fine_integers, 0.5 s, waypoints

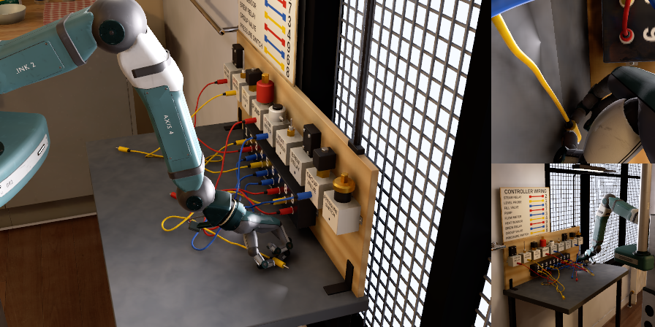R 648 73 1, 47 -40 -79, 68 73 4, 3, tips 17 33 106, 18 59 108, 6 43 74. Base. Camera 722 -908 808, -12 86 -50, 99 14 0
64786,7326,84,9317,23163,-2728,298,1685,3303,10639,1817,5890,10806,634,4312,7376,0,0,0

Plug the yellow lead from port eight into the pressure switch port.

64733,7240,-167,9350,23222,-2710,47,1969,5153,9588,2181,4044,9682,638,4319,6906,-1,2,0
